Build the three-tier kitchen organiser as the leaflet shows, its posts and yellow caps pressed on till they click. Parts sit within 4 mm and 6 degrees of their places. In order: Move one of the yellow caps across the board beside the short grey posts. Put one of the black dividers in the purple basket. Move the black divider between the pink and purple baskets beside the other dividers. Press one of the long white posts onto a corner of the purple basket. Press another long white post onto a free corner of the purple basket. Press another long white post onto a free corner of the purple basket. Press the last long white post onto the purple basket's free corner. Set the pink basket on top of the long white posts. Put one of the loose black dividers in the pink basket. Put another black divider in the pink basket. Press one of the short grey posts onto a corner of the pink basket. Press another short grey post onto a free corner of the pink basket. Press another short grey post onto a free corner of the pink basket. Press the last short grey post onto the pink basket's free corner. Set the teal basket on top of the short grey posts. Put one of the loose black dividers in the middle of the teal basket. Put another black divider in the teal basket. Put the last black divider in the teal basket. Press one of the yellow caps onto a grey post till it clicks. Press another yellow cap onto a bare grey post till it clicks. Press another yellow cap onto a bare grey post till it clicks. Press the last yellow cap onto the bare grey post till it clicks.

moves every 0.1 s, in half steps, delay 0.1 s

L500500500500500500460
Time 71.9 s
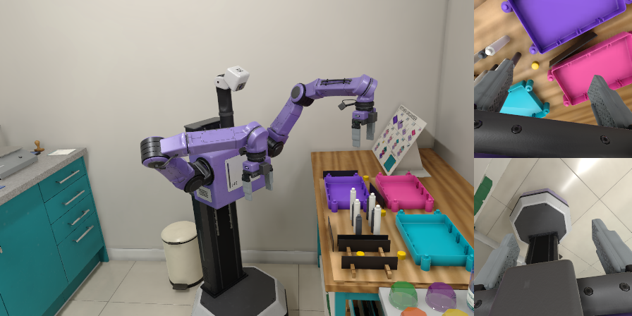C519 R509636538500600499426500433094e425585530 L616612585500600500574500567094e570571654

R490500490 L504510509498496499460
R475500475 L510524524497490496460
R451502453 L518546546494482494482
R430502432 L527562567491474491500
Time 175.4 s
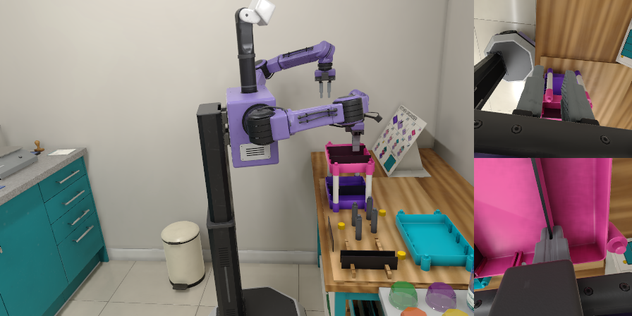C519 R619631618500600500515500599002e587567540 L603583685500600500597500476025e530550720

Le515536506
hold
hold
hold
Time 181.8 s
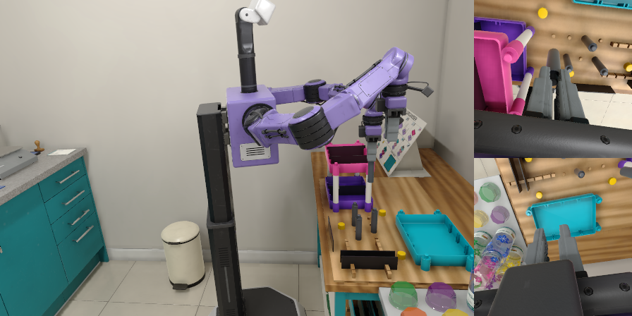C519 R609584505500600500515500599018e542557464 L613611553500600500476500403011e579560631

L513388580502486501500
L518418610502480501500
L523448631502478501500
L523478642499474502500e509486630
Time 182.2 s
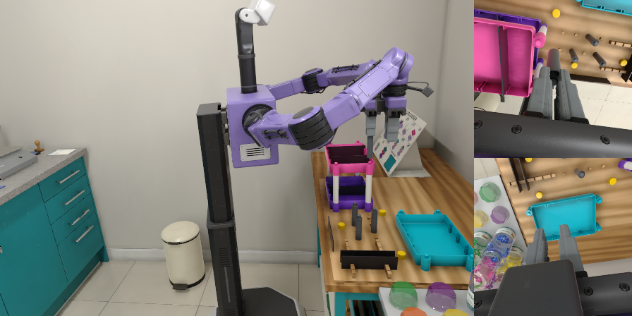C519 R609584505500600500515500599018e542558464 L615593565501600500484500401011e580551644

L525500648499474502500
L525512648501474503500
L525516648502474501500
L525518648502474501500e480512617
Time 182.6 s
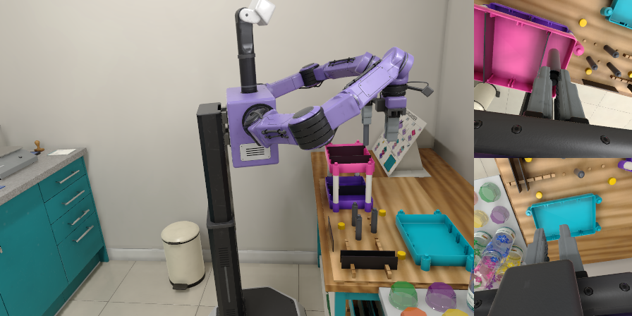C519 R609584506500600500515500599018e542558464 L619592589501600499498499400011e580551665

L525518648502472501500e473518613
L525518648502472501500e467520607
L525518648502472501500e463516598
L525518643502474501500e459518592
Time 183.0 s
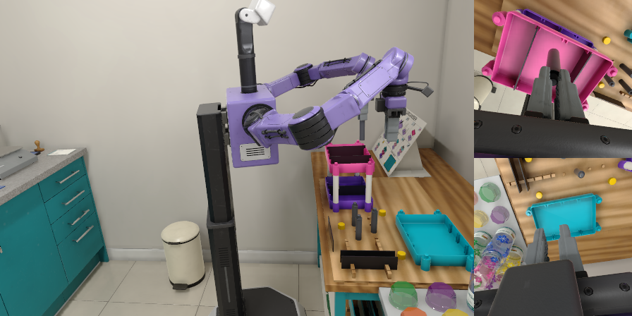C519 R609584505500600500515500599018e542558464 L623595613501600500514500401011e575553683

L522518632500476500500e462518579
L515524602500482500500e471520557
L509528567
L503524531502496501500
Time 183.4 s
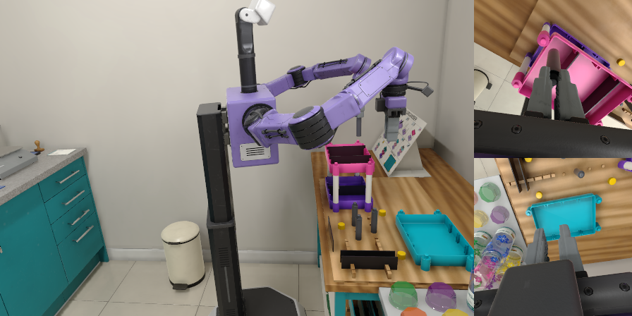C519 R609584506500600500515500599018e542557464 L626598633501600499526499404011e569557694

L503514511
hold
hold
hold
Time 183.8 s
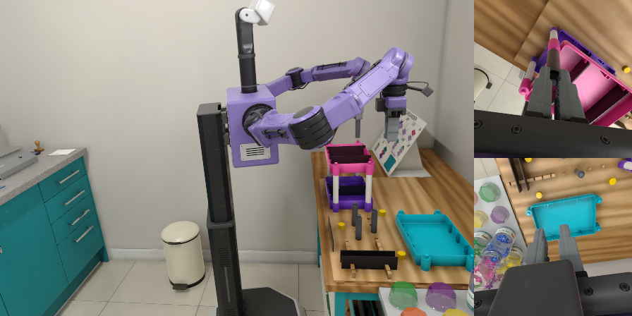C519 R609584505500600500515500599018e542557464 L627600635500600500527500404011e569558695

hold
L500508500
L501516498
L501522498
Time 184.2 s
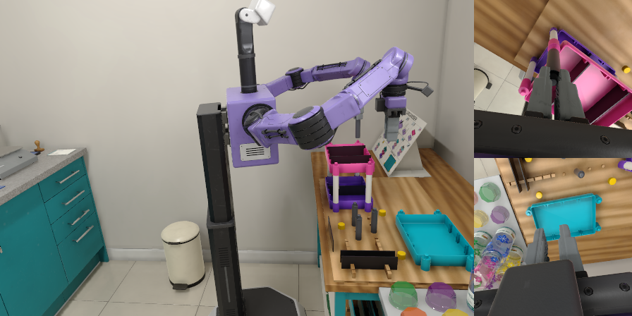C519 R609584506500600500515500599018e542557464 L627601635500600500527500404011e569558695

L502522501
L501522503
L499520502
L500522500
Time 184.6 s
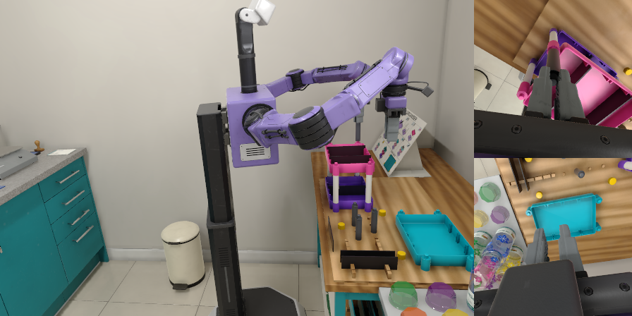C519 R609584506500600500515500599018e542557464 L627605635500600500527500404011e569560696

L498524499
L500526500
L500530500
L502532501
